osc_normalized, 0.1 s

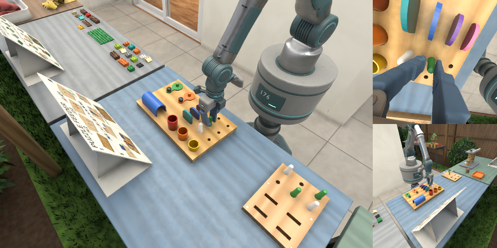R 495 -61 63, -4 1 -100, -100 -1 4, 21. Base. Camera 948 294 729, -42 -47 -78, -76 65 1

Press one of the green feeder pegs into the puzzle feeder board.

[0.000, 0.000, 0.000, 0.000, 0.000, 0.000, 0.34, 0.000, 0.000, 0.000]
